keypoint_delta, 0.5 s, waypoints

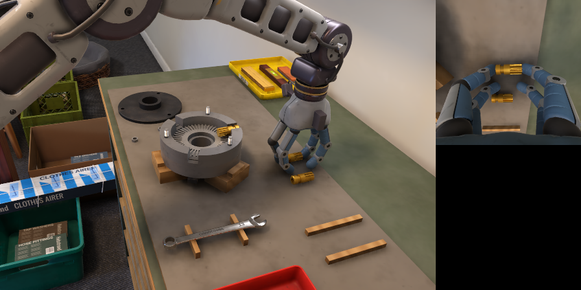R 181 455 628, 0 100 0, 94 0 35, 40, tips 18 -27 147, 18 29 147, -18 23 146, -18 -23 146. Base. Camera 483, 2 56 83, 100 -4 0

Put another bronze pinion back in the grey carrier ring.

R485443502514500507487500491t500504499i500493499m500501500r500501500
